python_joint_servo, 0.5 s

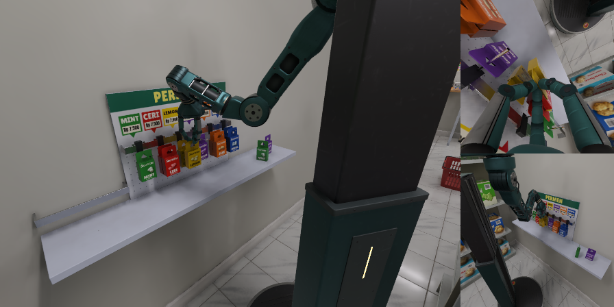R joints -63 27 91 -45 -110 -106, 351 358 233, 4 3 -100, -87 49 -3, 2, tips 0 -8 153, 9 5 154, -8 4 153. Torso joints 843. Base. Camera -480 385 508, 90 -19 -38, -22 -98 -3
arm.servo_j([-1.093, 0.473, 1.587, -0.781, -1.917, -1.857])
arm.gripper.move(0.002)
arm.move_thumb(0.000, -0.008, 0.153)
arm.move_index(0.009, 0.005, 0.154)
arm.move_middle(-0.008, 0.004, 0.153)
torso.move(0.843)
base.move(0.000, 0.000, 0.000)

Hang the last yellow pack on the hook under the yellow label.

arm.servo_j([-1.040, 0.558, 1.418, -0.714, -1.829, -1.878])
arm.gripper.move(0.000)
arm.move_thumb(0.000, -0.003, 0.151)
arm.move_index(0.000, -0.002, 0.148)
arm.move_middle(-0.003, 0.002, 0.150)
